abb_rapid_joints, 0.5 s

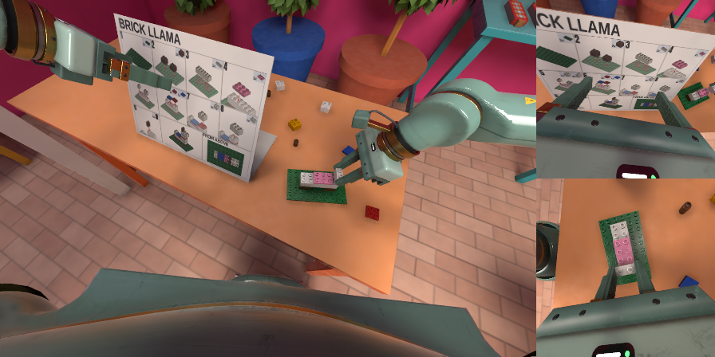R joints 114 57 -110 128 -102 63 -42, 434 -148 78, 0 42 -91, 100 1 1, 31. L joints 59 66 -15 131 -131 98 -10, 520 273 251, 61 -35 -71, -50 -86 0, 110. Torso joints 181. Base. Camera 205 6 453, 47 4 -88, 9 -100 0
T_ROB_R: MoveAbsJ [114.4,57.1,-109.8,127.8,-101.7,63.3,-41.9], vmax, fine, tool0;
T_ROB_R: g_MoveTo 31.0;
T_ROB_L: MoveAbsJ [58.8,66.3,-15.5,130.9,-131.3,98.3,-9.9], vmax, fine, tool0;
T_ROB_L: g_MoveTo 110.0;
Set_torso [180.7];
Set_base [0.0,0.0,0.0];

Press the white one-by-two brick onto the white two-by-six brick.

T_ROB_R: MoveAbsJ [114.7,56.3,-111.6,126.8,-101.0,61.8,-42.4], vmax, fine, tool0;
T_ROB_R: g_MoveTo 0.0;
T_ROB_L: MoveAbsJ [59.3,66.4,-15.4,130.9,-131.1,98.6,-9.9], vmax, fine, tool0;
Set_torso [178.8];
Set_base [0.0,-0.1,0.0];
